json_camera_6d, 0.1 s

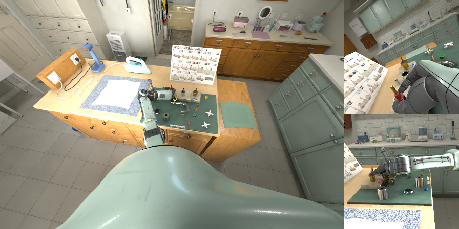R -7 -208 952, 34 -45 83, 92 34 -19, 11, tips 20 35 149, 21 75 150, 8 54 76, -14 52 68. Camera 762, 0 -56 -83
{"arm": {"position": [-0.007, -0.208, 0.952], "rotation": [0.191, -0.829, -0.526, 0.921, 0.336, -0.195], "gripper": 0.011, "thumb": [0.020, 0.035, 0.149], "index": [0.021, 0.075, 0.150], "middle": [0.008, 0.054, 0.076], "ring": [-0.014, 0.052, 0.068]}}

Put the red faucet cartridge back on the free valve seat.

{"arm": {"position": [-0.007, -0.208, 0.953], "rotation": [0.192, -0.829, -0.526, 0.921, 0.337, -0.194], "gripper": 0.000, "thumb": [0.021, 0.044, 0.146], "index": [0.023, 0.066, 0.148], "middle": [0.008, 0.054, 0.076], "ring": [-0.014, 0.052, 0.068]}}
